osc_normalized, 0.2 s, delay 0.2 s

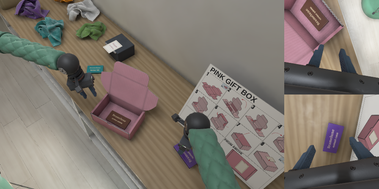R 731 -399 120, 6 9 -99, 99 12 7, 87. L 640 88 146, 11 -23 -97, -67 70 -24, 40. Base. Camera 310 -502 1037, 45 36 -82, 63 -78 0

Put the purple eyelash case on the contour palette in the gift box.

[0.006, -0.039, -0.103, -0.039, 0.047, -0.257, -0.58, -0.049, 0.197, 0.005, -0.062, -0.080, -0.365, 0.28, 0.000, 0.000, 0.000]
